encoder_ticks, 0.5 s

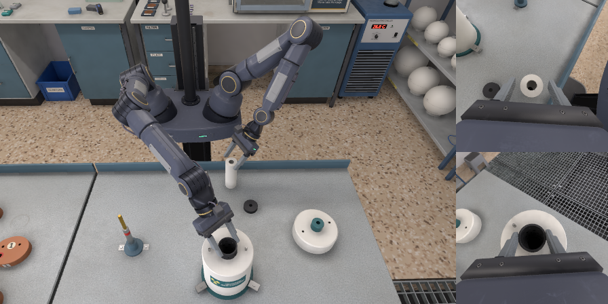R joints -16 77 25 45 135 -34 1, 714 150 201, 48 42 -77, 65 -76 -1, 56. L joints 56 28 34 139 27 9 62, 329 180 154, 28 -54 -80, -89 -46 0, 69. Torso joints 585. Base. Camera 1136 127 1043, -69 3 -72, 3 100 1
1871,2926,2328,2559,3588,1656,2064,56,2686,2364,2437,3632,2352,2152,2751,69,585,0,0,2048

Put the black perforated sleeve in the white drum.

1874,2940,2325,2559,3582,1670,2067,47,2684,2368,2436,3633,2352,2149,2751,69,585,0,0,2048
